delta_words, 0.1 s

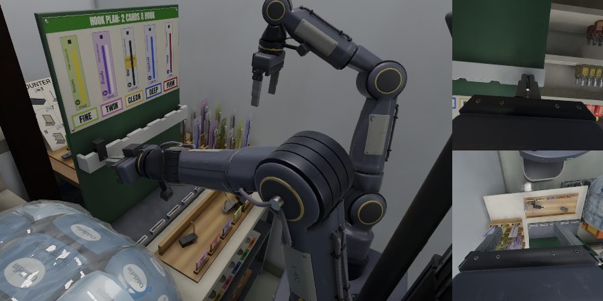R 132 289 763, 0 100 0, -50 0 -86, 110. L -254 424 580, -82 34 47, -49 1 -87, 4. Base. Camera 721, 4 54 84, 100 -8 0

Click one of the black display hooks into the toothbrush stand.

R right 0 L left 1 down 11 close 4
